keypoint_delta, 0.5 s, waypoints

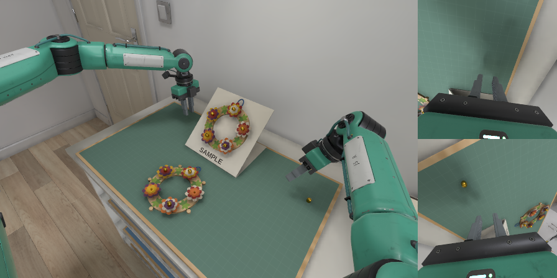R 251 484 407, -45 89 12, -74 -29 -61, 26. L -82 501 768, 7 99 -7, 66 1 75, 23. Base. Camera 574, 1 65 76, 100 -1 0

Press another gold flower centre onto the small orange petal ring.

R504499483575515481577534473 L500500500 B500500500
